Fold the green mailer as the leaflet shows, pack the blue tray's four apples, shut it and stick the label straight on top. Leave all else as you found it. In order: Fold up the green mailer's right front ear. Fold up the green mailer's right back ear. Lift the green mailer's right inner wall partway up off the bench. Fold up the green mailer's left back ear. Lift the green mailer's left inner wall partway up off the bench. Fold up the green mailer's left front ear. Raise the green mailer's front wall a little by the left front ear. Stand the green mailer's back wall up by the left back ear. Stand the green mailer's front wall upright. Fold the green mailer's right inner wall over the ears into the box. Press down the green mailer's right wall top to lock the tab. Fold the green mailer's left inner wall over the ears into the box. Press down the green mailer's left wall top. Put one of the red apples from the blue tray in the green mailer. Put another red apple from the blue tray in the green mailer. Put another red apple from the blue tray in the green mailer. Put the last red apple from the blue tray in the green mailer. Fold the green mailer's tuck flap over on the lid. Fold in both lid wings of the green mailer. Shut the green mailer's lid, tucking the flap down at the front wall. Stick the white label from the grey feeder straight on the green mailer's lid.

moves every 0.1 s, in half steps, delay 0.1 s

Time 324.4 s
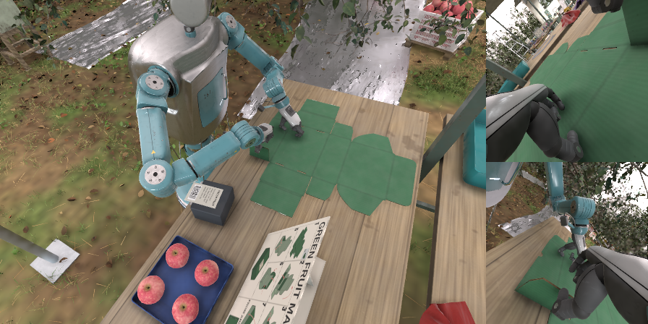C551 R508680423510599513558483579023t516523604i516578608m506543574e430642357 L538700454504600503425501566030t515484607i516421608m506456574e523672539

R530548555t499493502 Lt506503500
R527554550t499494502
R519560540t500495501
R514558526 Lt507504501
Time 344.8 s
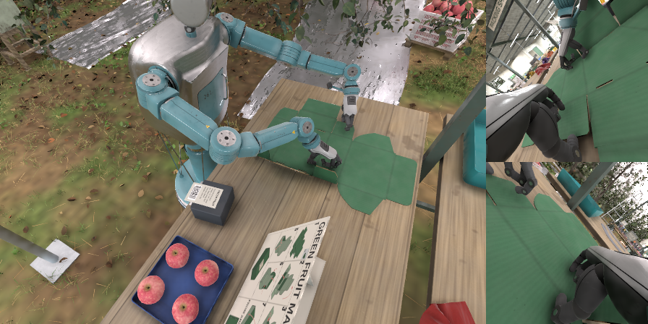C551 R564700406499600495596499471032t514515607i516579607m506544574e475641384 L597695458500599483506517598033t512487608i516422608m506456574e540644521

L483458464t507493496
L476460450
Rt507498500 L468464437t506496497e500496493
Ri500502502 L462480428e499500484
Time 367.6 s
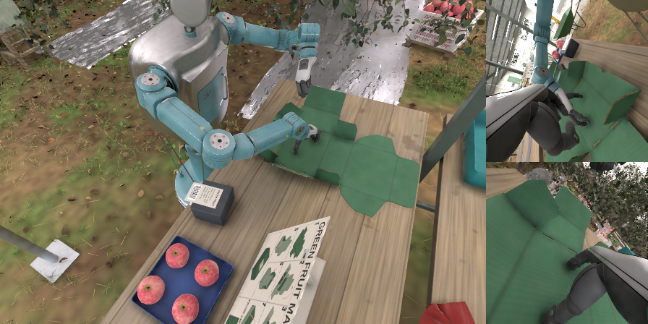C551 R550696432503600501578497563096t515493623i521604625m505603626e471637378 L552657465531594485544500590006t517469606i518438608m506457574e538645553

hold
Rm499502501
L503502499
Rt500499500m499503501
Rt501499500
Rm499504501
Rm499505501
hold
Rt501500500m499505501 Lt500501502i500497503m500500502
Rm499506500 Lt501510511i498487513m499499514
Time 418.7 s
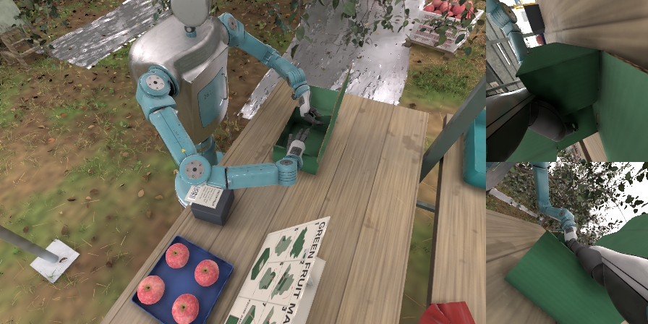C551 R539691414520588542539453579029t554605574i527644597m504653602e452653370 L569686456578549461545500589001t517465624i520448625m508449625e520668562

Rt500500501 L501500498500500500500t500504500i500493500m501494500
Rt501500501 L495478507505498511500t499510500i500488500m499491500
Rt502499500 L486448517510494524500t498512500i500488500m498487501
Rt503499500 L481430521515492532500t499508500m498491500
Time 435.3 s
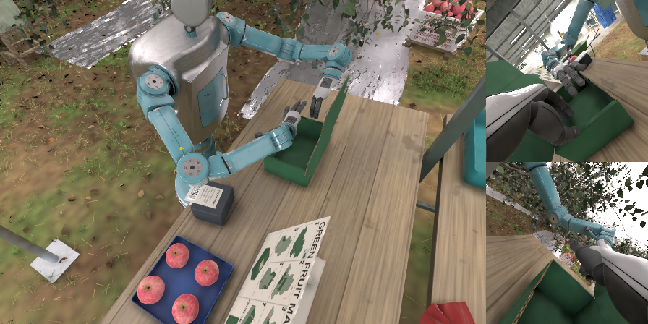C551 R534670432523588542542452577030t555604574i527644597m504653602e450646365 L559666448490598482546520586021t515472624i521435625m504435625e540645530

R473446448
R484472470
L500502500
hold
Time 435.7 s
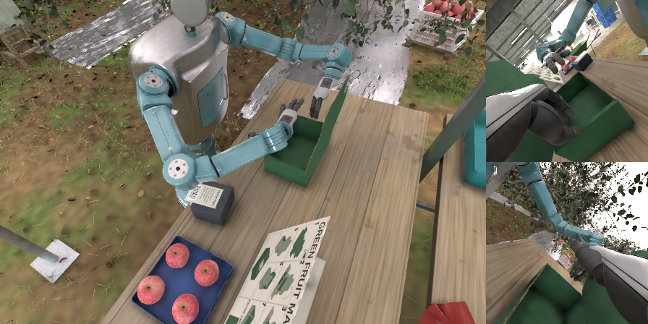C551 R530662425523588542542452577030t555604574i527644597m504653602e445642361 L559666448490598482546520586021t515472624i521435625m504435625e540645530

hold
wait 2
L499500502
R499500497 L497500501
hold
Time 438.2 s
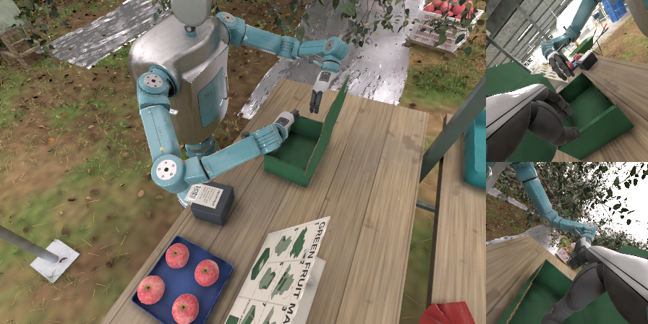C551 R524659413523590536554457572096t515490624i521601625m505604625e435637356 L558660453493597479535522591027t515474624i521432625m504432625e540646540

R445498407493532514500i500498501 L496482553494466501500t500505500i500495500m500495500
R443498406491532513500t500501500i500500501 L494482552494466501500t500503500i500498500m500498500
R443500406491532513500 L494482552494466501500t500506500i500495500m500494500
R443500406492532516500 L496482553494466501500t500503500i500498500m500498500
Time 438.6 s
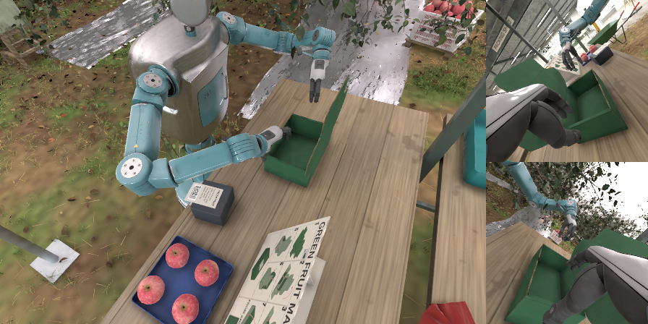C551 R513659396522594527572466561093t515493624i521601626m505601625e420631353 L557657463498597474514526596035t515478624i522428625m504428625e537647553

R443498406492532516500 L496482553494466501500t500506500i500494500m500494500
R443498406493532514500i500500499 L494482552494466501500t500502500i500498500m500498500
R445500407493532514500 L495482550494466501500t501507500i500493500m500494500
R445500407490532515500 L495482550494466501500t501502500i500498500m500498500
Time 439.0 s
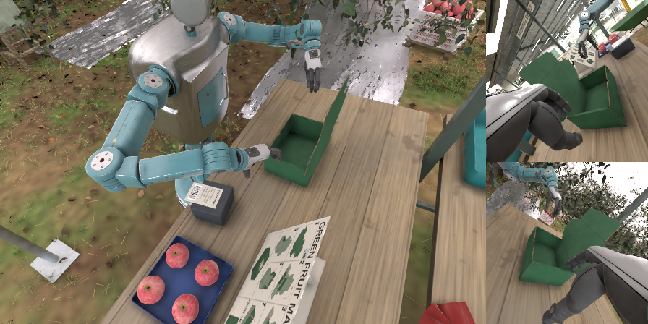C551 R501658375517597517587477544093t515493624i521600626m505601625e404624353 L557653474504595471490530595044t515483624i522423625m504423625e531646568

R446500405490532515500i500501500 L494482552494466501500t500507500i500493500m500493500
R444500404493532514500 L493482549496468499500t500505500
R444500404493532514500 L497488529497480501500
R446502405491532513500 L499496509
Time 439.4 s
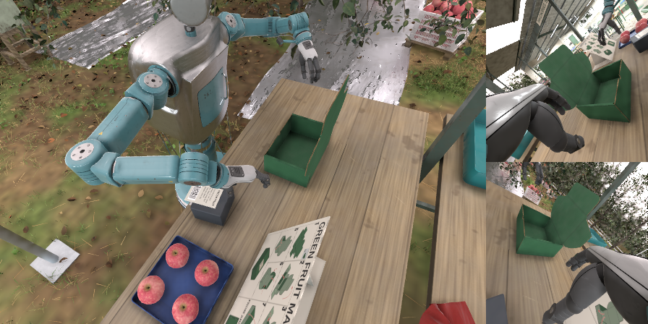C551 R489658355509599508597489523093t515493624i521601625m505601625e393619355 L556649484512594469468533589058t515489624i522417625m504416625e524641582

R446506405491528513500
R445510407494524513500
R445516407494518508500
R445524407497510505500
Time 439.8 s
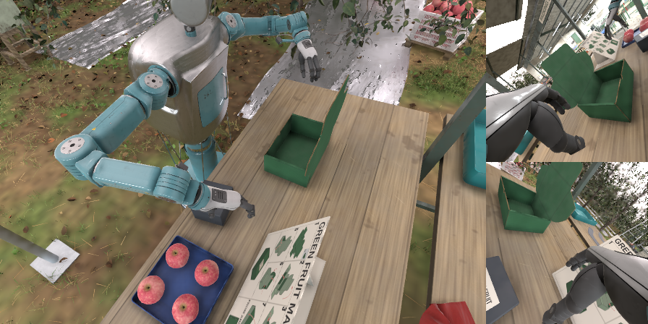C551 R477660335502600502600498504093t515493624i521601626m505601625e387616357 L556649484512594469467533588059t515490624i522416625m504416625e523640584

R445530407498506503500
R447534408
R447536408
R449534415
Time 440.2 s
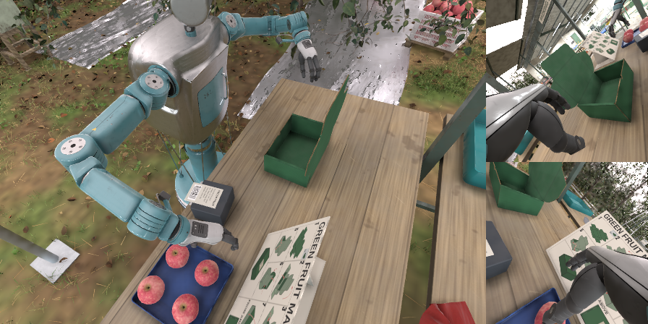C551 R464667313500600501600500500093t515493624i521601626m505601625e388617357 L556649484512594469467533588059t515490624i522416625m504416625e523640584

R468522447
hold
hold
R500498500
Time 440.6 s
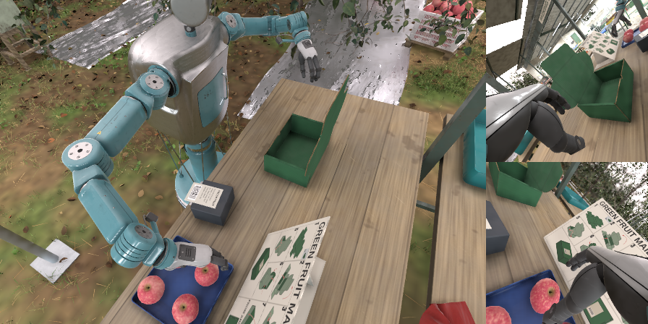C551 R460670306500600501600500500093t515493624i521601626m505601625e390618356 L556649484512594469467533588059t515490624i522416625m504416625e523640584

hold
R499514497
R499540494
R499562494
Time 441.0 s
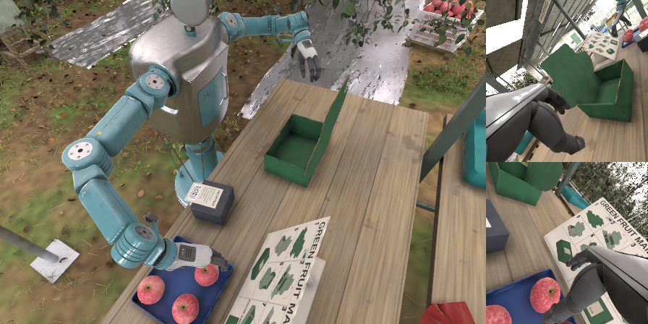C551 R460674305500600501600500500093t515493624i521601626m505601625e391619356 L556649484512594469467533588059t515490624i522416625m504416625e523640584

R501568496
R500568500
R500568500
R500554500
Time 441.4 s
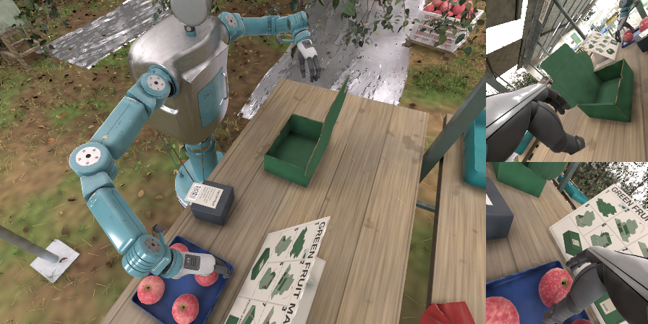C551 R460688305500600501600500500093t515493624i521601626m505601625e394623355 L556649484512594469467533588059t515490624i522416625m504416625e523640584

R500526500
hold
hold
Rt500507501i500495500m500494501
hold
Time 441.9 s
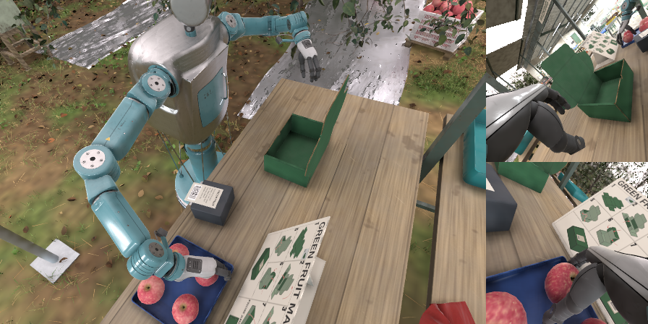C551 R460691305501600501600499500093t515493624i521601626m505601625e394624355 L556649484512594469467533588059t515490624i522416625m504416625e523640584

Rt500506500
Rt500503500i500497500m500494501 L500500500
Rt499503500i500496500
Rt499504500i500496500m500495500
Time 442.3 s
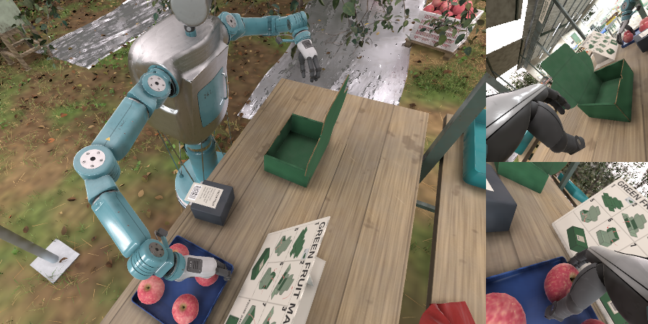C551 R461691305501600501600499500081t516500625i521594626m505598625e394624355 L556649484512594469467533588059t515490624i522416625m504416625e523640584

Ri500496500m500495500
Rt500503500i500496500m500495500
R497504501t500498500i500496500m500494501
Rt500497500i500496500m500495500
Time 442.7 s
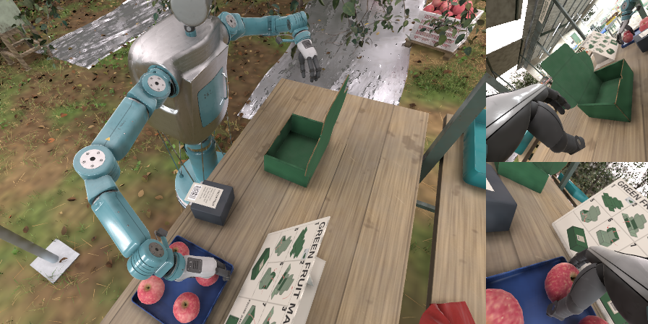C551 R460691305501600501600499500074t515503625i521590626m505595625e394624355 L556649484512594469467533588059t515490624i522416625m504416625e523640584

Ri500496500m500495500
Ri500496500m500495500
Ri500496500m500495500
Rt500499500i500496500m499495500
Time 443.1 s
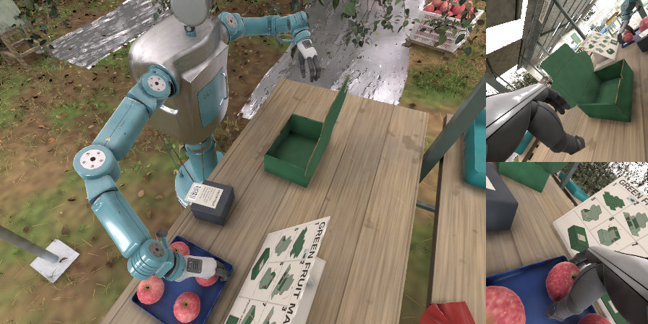C551 R460691305500600501600500500071t515501625i521585626m505587625e394624355 L556649484512594469467533588059t515490624i522416625m504416625e523640584

Ri500496500m499495500
Ri500495500m500495500
Rt500499500m500495500
Ri500500499m500495500
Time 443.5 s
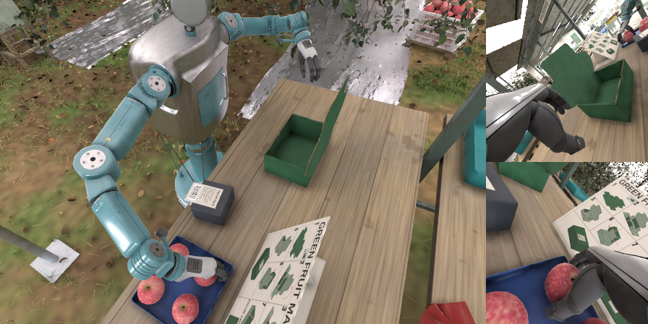C551 R460691305500600501600500500067t515500625i521581626m504582625e394624355 L556649484512594469467533588059t515490624i522416625m504416625e523640584

Ri500501500m500495500
Rt501499500m500495500
Rm500499500
Rt500505501i500496500m500499500
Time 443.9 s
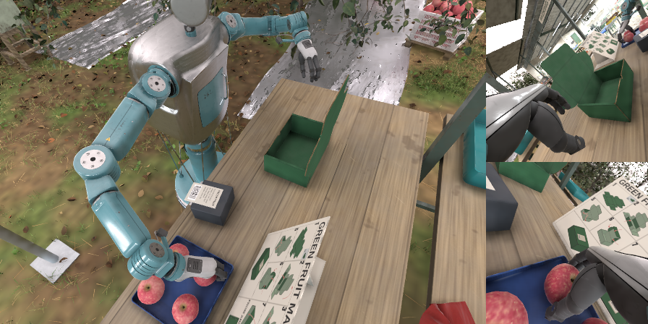C551 R460691305500600501600500500066t515498625i521581626m504577626e394624355 L556649484512594469467533588059t515490624i522416625m504416625e523640584

Rt500511501i500493499m500498499
Rt500514501i500491499m500496499
Rm500495498
Ri500492499m500494498
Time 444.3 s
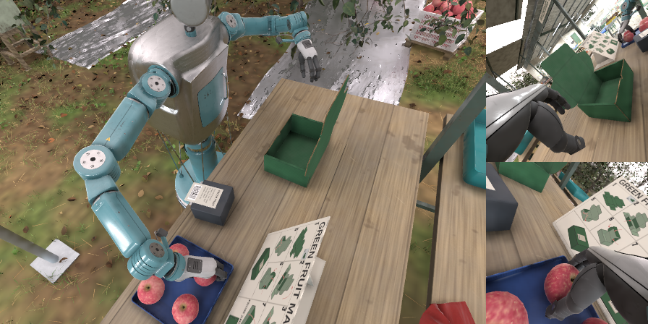C551 R460691305500600501600500500061t515502625i521579625m504577625e394624355 L556649484512594469467533588059t515490624i522416625m504416625e523640584

Ri500491499
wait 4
R500498500
hold
hold
R500452500
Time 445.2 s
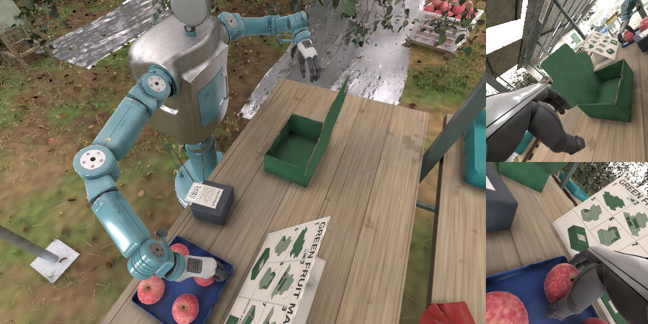C551 R460691305500600501600500500061t515501625i521578625m504576625e394624355 L556649484512594469467533588059t515490624i522416625m504416625e523640584

R500406500
R502382504500498500500
R510388514500496500500
R528406534498492499500
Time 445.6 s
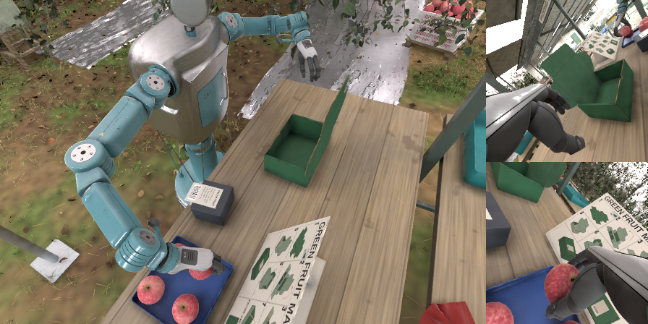C551 R461670306500600501600500502061t515501625i521578625m504576625e391619356 L556649484512594469467533588059t515490624i522416625m504416625e523640584

R544426557497486498500
R557454576497482498500t502512500i499492499m501495499
R564478587497480498500
R569494591497480498500
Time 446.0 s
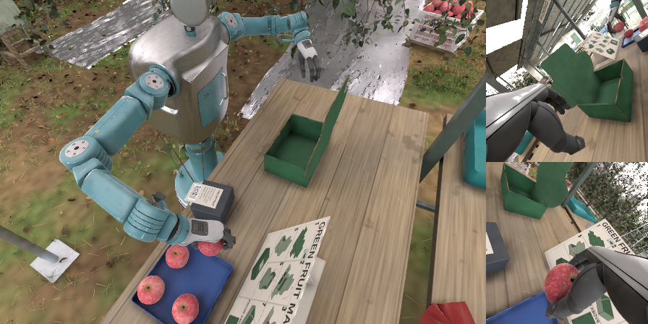C551 R472659321501600498599499513061t516501625i521578625m504576625e390617356 L556649484512594469467533588059t515490624i522416625m504416625e523640584

R568496592497480498500
R568498592496478495500
R568498592496478495500
R569498591497478498500t499511501m500496500e542514488
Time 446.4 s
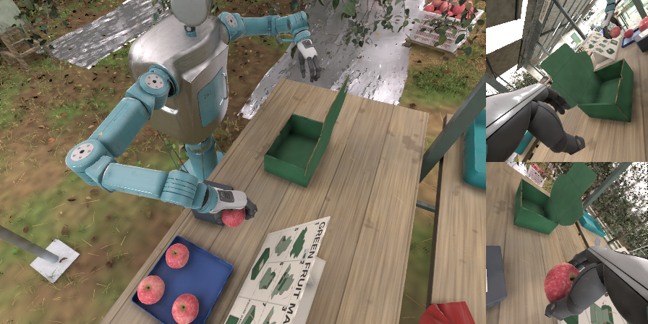C551 R485659337504600495596498526061t516501625i521578625m504576625e393619355 L556649484512594469467533588059t515490624i522416625m504416625e523640584

R569496591497480498500e551518489
R569494591497480498500e556518490
R566498591497478498500e562520491
R567498589495478497500e569522494
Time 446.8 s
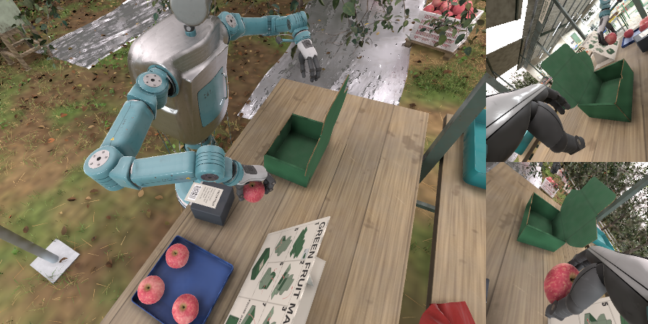C551 R501658359506600493590497543061t516501625i521578625m504576626e407624352 L556649484512594469467533588059t515490624i522416625m504416625e523640584

R566498591497480498500
R566496591498480496500
R569496591496478495500
R569498591495478497500
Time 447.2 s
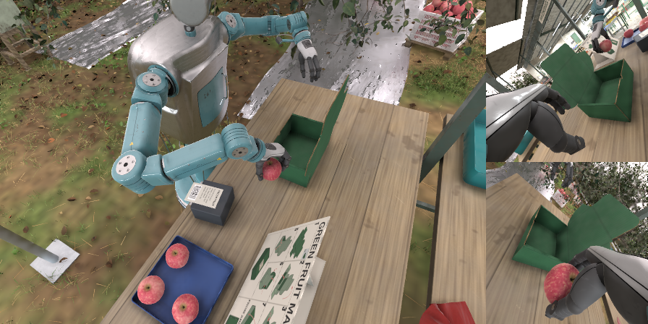C551 R513658375509599491584497554061t516501625i521578625m504576626e420627352 L556649484512594469467533588059t515490624i522416625m504416625e523640584

R567498589497480498500
R566496591497480498500e592504524
R566496591495480497500e593500530
R568498592495478497500e591500538
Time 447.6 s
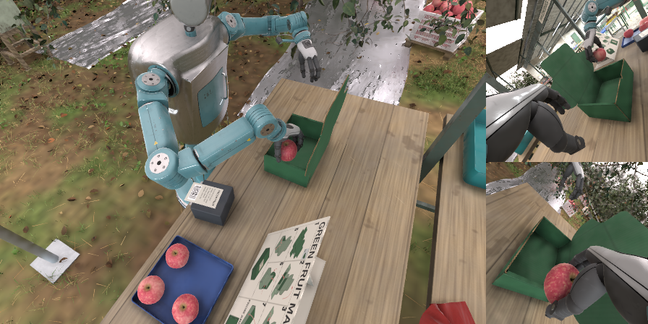C551 R529658397513599489573498568061t516501625i521578625m504576626e444630358 L556649484512594469467533588059t515490624i522416625m504416625e523640584

R567498589495480497500e590500545
R566500591497482498500e586498551
R563504592497484498500e583498556
R562510593498488496500e575500561
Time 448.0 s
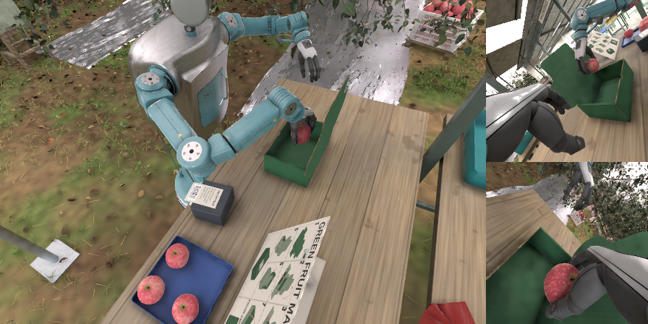C551 R544658416515598489563499577061t516501625i521578625m504576626e463630369 L556649484512594469467533588059t515490624i522416625m504416625e523640584

R554514588499494497500e564502558
R531510557
R511504520
hold
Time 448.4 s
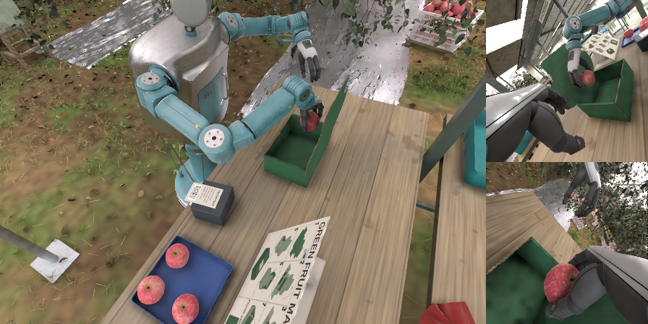C551 R551660428516598489561499579061t516501625i521578625m504576626e472630377 L556649484512594469467533588059t515490624i522416625m504416625e523640584

hold
hold
R506530499
R511560495
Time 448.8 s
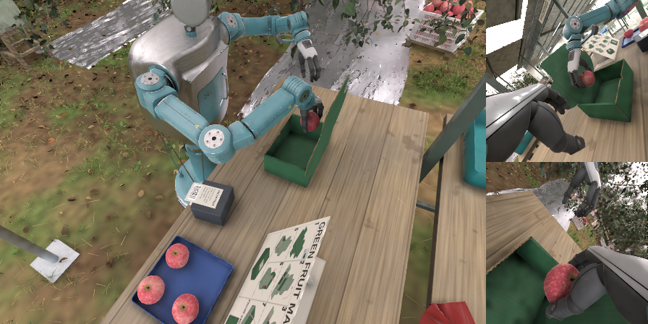C551 R552662428517598489561499579061t516501625i521578625m504576626e471631377 L556649484512594469467533588059t515490624i522416625m504416625e523640584

R515578493
R515576493
R512574493
R512570493
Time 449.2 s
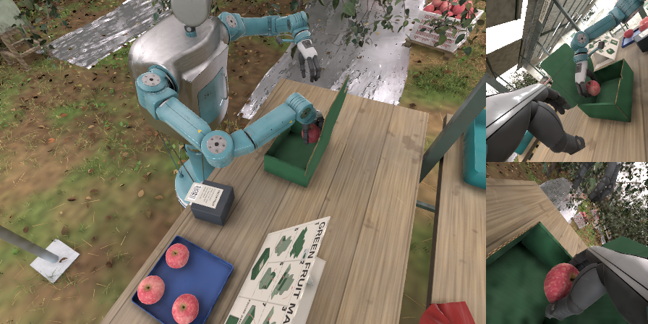C551 R554678427516598489561499579061t516501625i521578625m504576626e471639379 L556649484512594469467533588059t515490624i522416625m504416625e523640584

R509554494
R507536497
R504526498
R504524498t499508500i500494499m500497499
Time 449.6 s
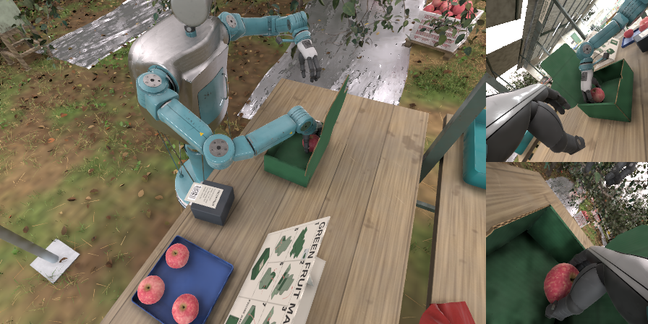C551 R556688426516598489561499579061t516501625i521578625m504576626e471644381 L556649484512594469467533588059t515490624i522416625m504416625e523640584

R503516499t500503500i500498500m500499500
Rt500499500i500501500m500501500
Rt500499500i500502500m500502500
Rt500498500i500502500m500502500
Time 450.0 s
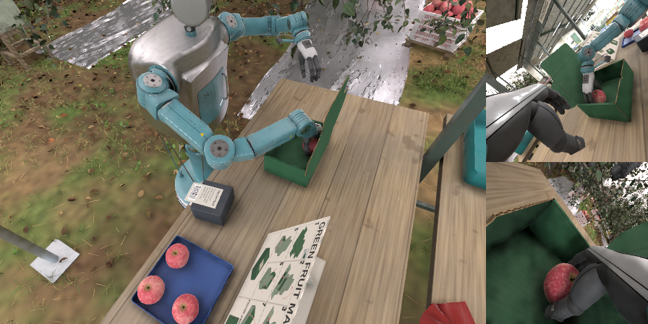C551 R556690426517598489561499579064t516499624i521579625m504577626e471645382 L556649484512594469467533588059t515490624i522416625m504416625e523640584

Rt500498500i500503500m500503500
Rt500495500i500507500m500507500
Rt500494500i500512500m500512500
Rt500496500m500513500
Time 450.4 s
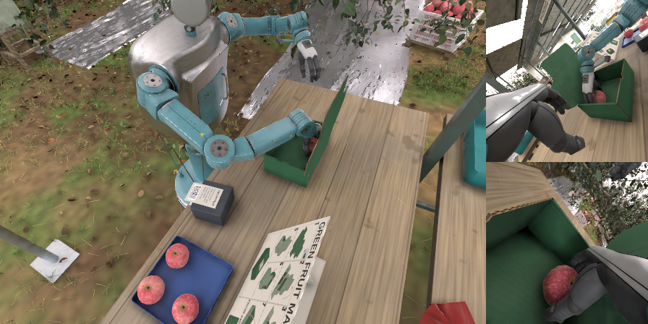C551 R556690426517598489561499579076t515494624i521587625m504584626e471644382 L556649484512594469467533588059t515490624i522416625m504416625e523640584

Rt499500500
Rt500503500
Rt500504500i500501500
Rt500504500
R500498500t500504500
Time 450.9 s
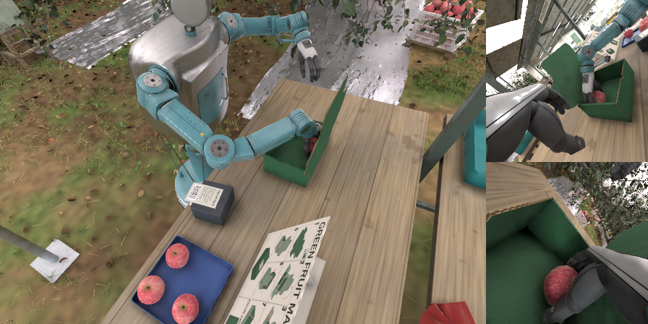C551 R556690426517598489561499579082t515496625i521593625m504593626e471644381 L556649484512594469467533588059t515490624i522416625m504416625e523640584

Rt500503500
hold
hold
R493462503e501476488
R485422507
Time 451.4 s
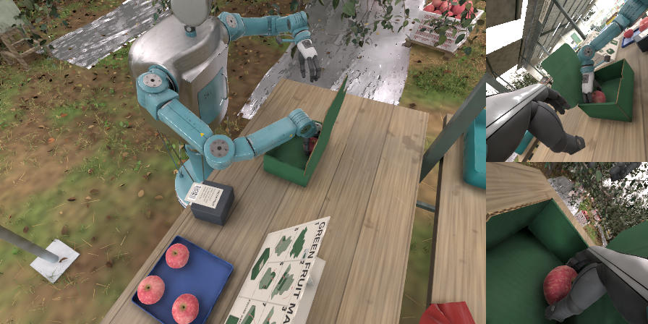C551 R556689426516598489561499579078t515500625i521593625m504593626e471643381 L556649484512594469467533588059t515490624i522416625m504416625e523640584

R483402508
R483406508
R481402506
R472404498499502502500t500497500i500504500m500504500
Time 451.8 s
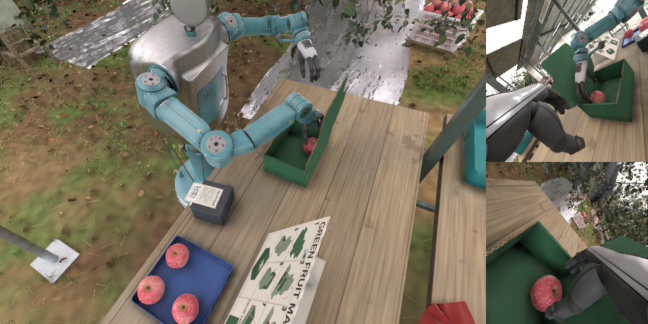C551 R553669427517598489561499579078t515500625i521593625m504593626e471634377 L556649484512594469467533588059t515490624i522416625m504416625e523640584

R453424473502510501500t500493500i500507500m500507500
R436454449505518503500
R425480432505522503500e425492436
R423494425505522503500e414498439
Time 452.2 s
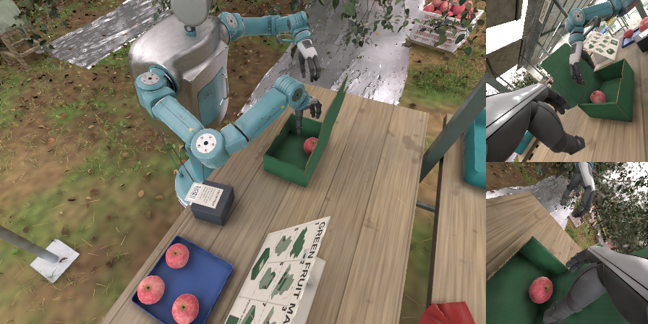C551 R542655420515598489568498573092t515493625i521600625m504599626e461629367 L556649484512594469467533588059t515490624i522416625m504416625e523640584

R421502424505522503500e407500444
R421504424505524503500
R424504424507524505500
R424504424507524505500
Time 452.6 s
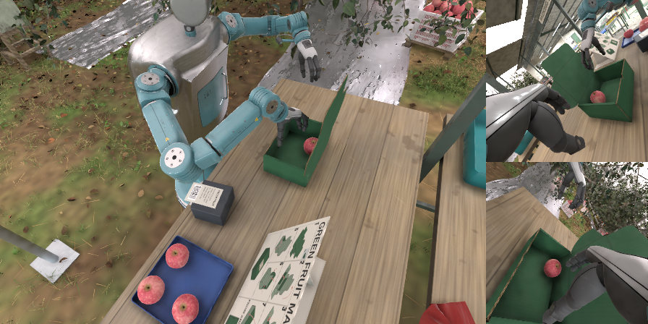C551 R525655404512599490580497560092t515493625i521600625m504600626e441629356 L556649484511594469467533588059t515490624i522416625m504416625e523640584

R424504424504524505500
R421504424504524505500
R422502423505522503500
R424502424505522503500
